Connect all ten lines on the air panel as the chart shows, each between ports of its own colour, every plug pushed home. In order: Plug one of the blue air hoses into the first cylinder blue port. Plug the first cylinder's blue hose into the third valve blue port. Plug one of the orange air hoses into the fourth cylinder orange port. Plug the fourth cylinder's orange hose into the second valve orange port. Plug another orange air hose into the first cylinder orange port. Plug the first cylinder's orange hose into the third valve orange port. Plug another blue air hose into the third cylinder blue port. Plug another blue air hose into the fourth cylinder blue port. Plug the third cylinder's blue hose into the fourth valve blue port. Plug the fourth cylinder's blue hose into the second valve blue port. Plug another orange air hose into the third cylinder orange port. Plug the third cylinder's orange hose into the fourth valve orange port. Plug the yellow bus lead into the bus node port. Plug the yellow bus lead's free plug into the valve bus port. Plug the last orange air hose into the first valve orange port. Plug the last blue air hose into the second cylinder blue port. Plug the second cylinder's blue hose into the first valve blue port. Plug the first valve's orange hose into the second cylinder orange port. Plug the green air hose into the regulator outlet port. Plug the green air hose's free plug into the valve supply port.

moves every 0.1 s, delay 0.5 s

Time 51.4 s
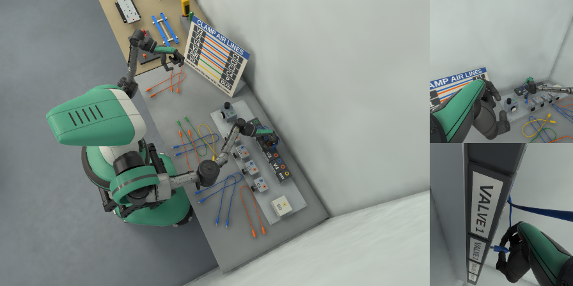C568 R581835376551535422585495553001t514535607i519555609m507546562r490544556l478542551e495792332 L458777456538571441408520465012t517473606i517433608m507457574r490459566l478461560e384824460

R500495499t504512494i502489493
R500491500500497500500
R499489500500493501500m500500501l500500501
R500488500500487502500
R500490500500482503500
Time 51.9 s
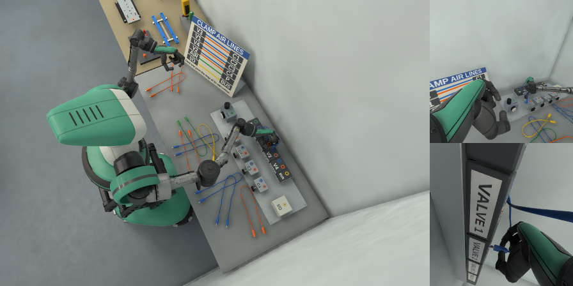C568 R581835376551535421585495553001t515535606i519555609m507546562r490544556l478542551e496791331 L458777457538571441408520465012t517473606i517433608m507457574r490459566l478461560e384824460

R499494500499479504500t503514493i503487492
R499496500499480504500t503517491i503485490
R499497500500484503500t503519489i504483488
R500499500500490502500t503521488i504481487
R500500500500495501500t504521487i505480486
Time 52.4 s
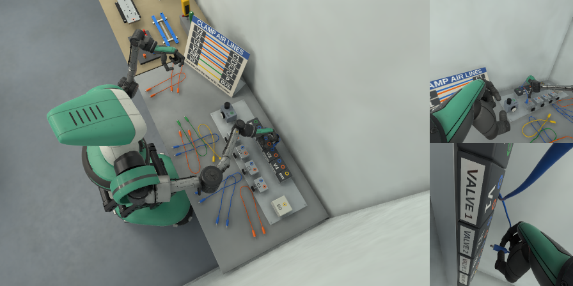C568 R581830377561536429577497564001t516534607i519555609m507546563r490544555l478542551e498789324 L458777457538571441408520465012t517473606i517433608m507457574r490459566l478461560e384824460

Ri504481486
Rt503516491i503485490m500500499l501500499
Rt502512494i502489493
R500500500500501500500
R501501500500504499500t502512494e500498507
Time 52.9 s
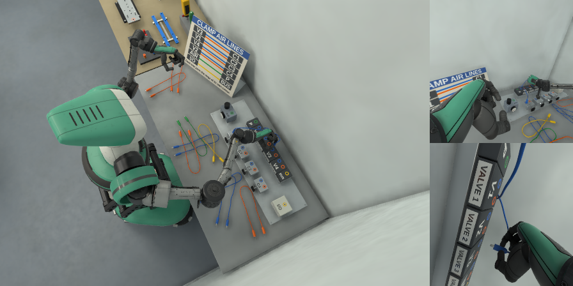C568 R581829378576539448556501583001t516535607i519555609m507546563r490544555l478542551e501786308 L458777456538571441408520465012t517473606i517433608m507457574r490459566l478461560e384824460

R501502499500507498500m500500501l500500501
R501502499500509498500
R501502500500509498500
R501502500500509498500t505512493
R501502500499509498500
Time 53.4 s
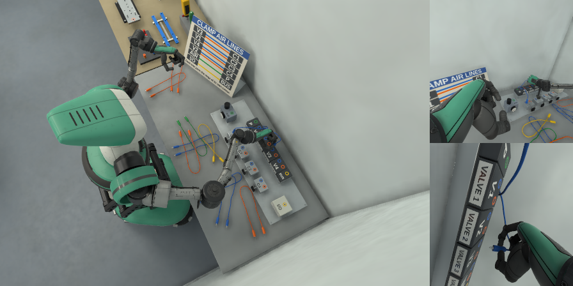C568 R581829378576539447557501582000t516535607i525554608m507546562r490544555l478542550e501785307 L458777456538571441408520465012t517473606i517433608m507457574r490459566l478461560e384824460

R501502500499509497500
R500502500500509497500i496489493
R500502499500509498500
R501502499500509498500t503512494i498490494
R501503500499509498500
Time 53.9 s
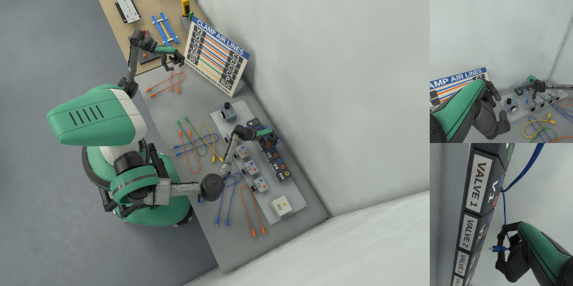C568 R582830377568537436569499572000t516535607i525554608m507546563r490544555l478542551e500787315 L458777456538571441408520465012t517473606i517433608m507457574r490459566l478461560e384824460

R501503500499509498500
R501502500500507498500t503513493i495490494
R500501500t503511494i494492495
R500502500500501499500i495491495
R500502499t504512494i498489493
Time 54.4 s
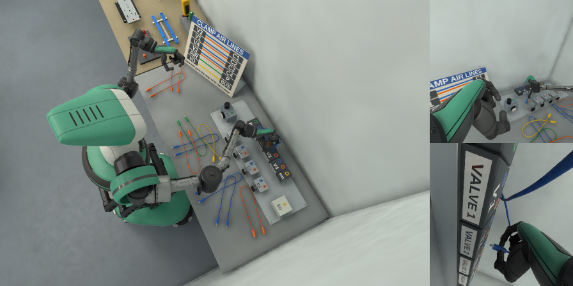C568 R582831376558533425580496560001t517534607i524555609m507546563r490544555l478542551e498789325 L458777456538571441408520465012t517473606i517433608m507457574r490459566l478461560e384824460

R500503500
R500502500
R500503500
R500504499
R499504500
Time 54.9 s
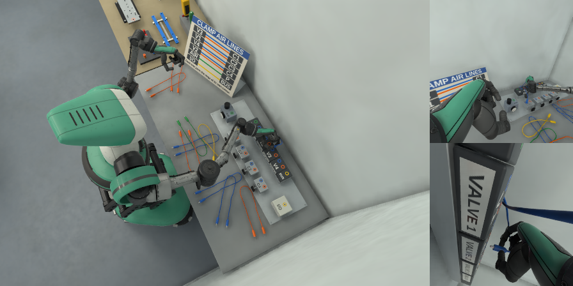C568 R582833376552532421585494553001t515535607i522555609m507546563r490544555l478542551e495791332 L458777456538571441408520465012t517473606i517433608m507457574r490459566l478461560e384824460

R500504500
R500506500t502513493i503487492
R500507500501500501500t503515491i503485490
R500500500500500501500t504518490i504482488
hold
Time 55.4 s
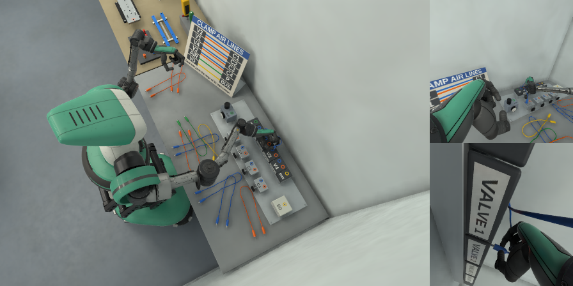C568 R582835376552532421584494553001t517535607i518556609m507546563r490544555l478542551e495792332 L458777457538571441408520465012t517473606i517433608m507457574r490459566l478461560e384824460

R500500499500500500500
R500500500
hold
hold
Rt503515492i503485491m500500499
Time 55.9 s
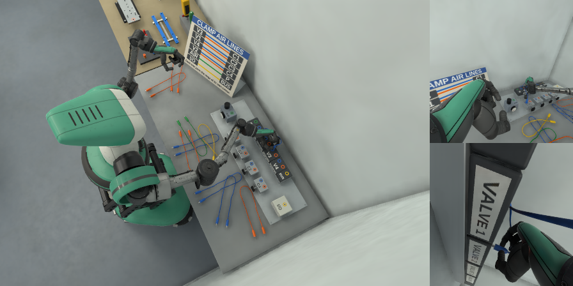C568 R582835376552532421585494553001t516535606i519556609m507546563r490544555l478542551e495793333 L458777457538571441408520465012t517473606i517433608m507457574r490459566l478461560e384824460

R500499499t503513493i503487492
R500497499t503515492i503485491
R500494500500499501500t503516491i503484489m500499500
R499490500500497501500
R499489500500492502500i503484489m500500501
R498490500501486504500
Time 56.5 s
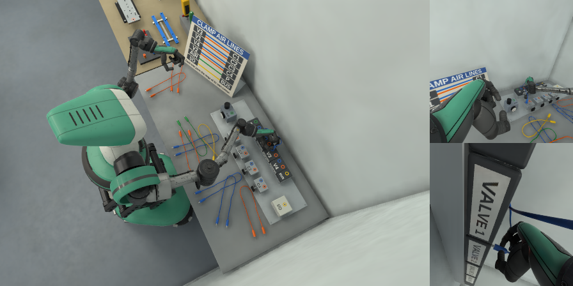C568 R582835376552532421585494553001t516535607i519556609m507546563r490544555l478542551e495793333 L458777456538571441408520465012t517473606i517433608m507457574r490459566l478461560e384824460

R498491500501481505500t503518489i503482487
R497493500501479505500t504520488i504480486
R497496500501481504500t504522486i505479484
R498498500501486503500t504523485i505478483
R499499501500492502500t504522486i505479484
